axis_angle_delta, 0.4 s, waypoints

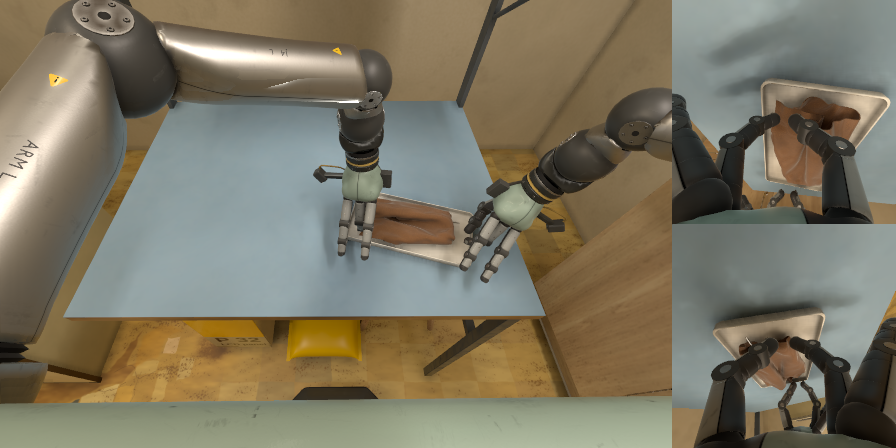R 466 -285 49, 2 39 -92, -95 30 11, 12, tips 0 -16 145, 23 102 129, 0 14 147, -23 101 131. L 507 -68 42, -18 -9 -98, 95 -29 -14, 9, tips 0 14 145, 23 -102 129, 0 -12 146, -23 -103 129. Base. Camera 127 -3 575, 57 0 -82, -1 -100 0

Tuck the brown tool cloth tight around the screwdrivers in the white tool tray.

right position: 0.0 0.0 0.0; gripper: 1.2; thumb: 0.0 0.0 -0.1; index: 0.0 0.0 0.0; middle: 0.0 0.0 0.0; ring: 0.0 0.2 -0.2
left position: -0.1 -0.1 -0.8; rotation: -0.61 -0.20 0.77 0.7; gripper: 0.9; thumb: 0.0 0.0 0.0; index: 0.0 0.0 0.0; middle: 0.0 0.0 0.0; ring: 0.0 0.0 0.0
base: 0.0 0.0 0.0
